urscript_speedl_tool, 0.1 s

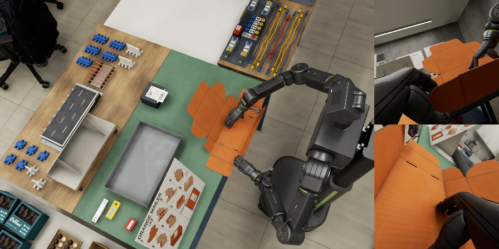R 134 1840 850, -3 100 -1, -81 -3 -59, 81, tips 13 -10 103, 18 88 105, 3 90 105, -11 90 102, -23 87 86. L 151 1812 613, -28 70 65, 71 61 -35, 39, tips 12 -14 105, 17 -65 106, 3 -66 106, -10 -66 102, -23 -67 92. Base. Camera 1853, -7 91 42, 100 8 0

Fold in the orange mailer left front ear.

speedl(in_tool([0.000, 0.000, 0.000, 0.00, 0.00, 0.00]), a=5) # right
rq_move(30) # right
set_thumb([0.000, 0.000, 0.000]) # right
set_index([0.000, 0.000, 0.000]) # right
set_middle([0.000, 0.000, 0.000]) # right
set_ring([0.000, 0.000, 0.000]) # right
set_little([0.000, 0.000, 0.000]) # right
speedl(in_tool([-0.037, -0.108, 0.040, -0.52, 0.00, -0.27]), a=5) # left
rq_move(108) # left
set_thumb([-0.001, 0.043, 0.000]) # left
set_index([0.000, -0.039, 0.000]) # left
set_middle([0.000, -0.039, 0.000]) # left
set_ring([0.000, -0.041, 0.000]) # left
set_little([0.000, -0.041, 0.000]) # left
set_base([0.000, 0.000, 0.00])
